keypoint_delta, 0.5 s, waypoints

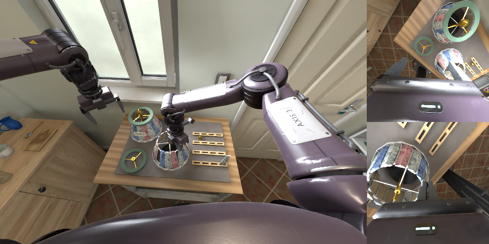R -20 594 297, 8 98 -20, 65 -20 -74, 4. L -331 410 365, 0 100 0, 81 0 58, 110. Base. Camera 809, 0 78 62, 100 0 0

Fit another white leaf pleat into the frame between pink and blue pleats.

R476515501528497495521496502 L500500500
